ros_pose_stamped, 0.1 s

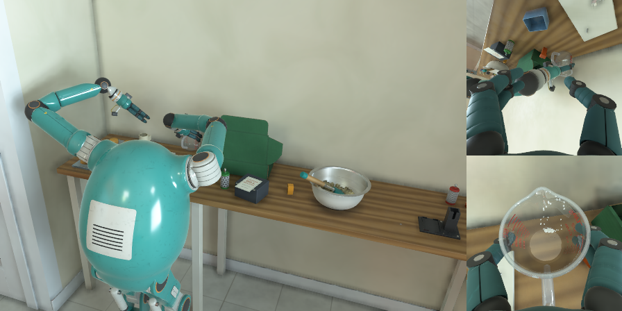R 668 90 131, 76 -9 -65, -12 -99 0, 94, tips 0 -56 146, 12 56 147, -12 54 147. L 453 234 296, 38 -62 -69, 74 65 -18, 65, tips 0 41 146, 12 -41 147, -12 -40 146. Base. Camera -1157 -725 1027, 85 27 -45, 32 -95 3
right_pose: {position: {x: 0.6678, y: 0.0900, z: 0.1314}, orientation: {x: 0.906, y: -0.054, z: 0.419, w: 0.027}}
right_gripper: {position: 0.0942}
right_thumb: {thumb_x: 0.0000, thumb_y: -0.0560, thumb_z: 0.1457}
right_index: {index_x: 0.0115, index_y: 0.0565, index_z: 0.1470}
right_middle: {middle_x: -0.0115, middle_y: 0.0541, middle_z: 0.1468}
left_pose: {position: {x: 0.4527, y: 0.2344, z: 0.2964}, orientation: {x: 0.348, y: 0.851, z: -0.233, w: 0.317}}
left_gripper: {position: 0.0647}
left_thumb: {thumb_x: 0.0000, thumb_y: 0.0414, thumb_z: 0.1458}
left_index: {index_x: 0.0115, index_y: -0.0405, index_z: 0.1466}
left_middle: {middle_x: -0.0115, middle_y: -0.0404, middle_z: 0.1463}
base: {forward: 0.0000, left: 0.0000, turn_left: 0.000}

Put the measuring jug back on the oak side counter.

right_pose: {position: {x: 0.6823, y: 0.0863, z: 0.1041}, orientation: {x: 0.906, y: -0.054, z: 0.419, w: 0.026}}
right_gripper: {position: 0.0794}
right_thumb: {thumb_x: 0.0000, thumb_y: -0.0204, thumb_z: 0.1418}
right_index: {index_x: 0.0115, index_y: 0.0276, index_z: 0.1461}
right_middle: {middle_x: -0.0115, middle_y: 0.0242, middle_z: 0.1448}
left_pose: {position: {x: 0.4520, y: 0.2343, z: 0.2965}, orientation: {x: 0.348, y: 0.851, z: -0.234, w: 0.317}}
left_thumb: {thumb_x: 0.0000, thumb_y: 0.0411, thumb_z: 0.1458}
left_index: {index_x: 0.0115, index_y: -0.0408, index_z: 0.1466}
left_middle: {middle_x: -0.0115, middle_y: -0.0409, middle_z: 0.1462}
base: {forward: 0.0000, left: -0.0001, turn_left: 0.000}
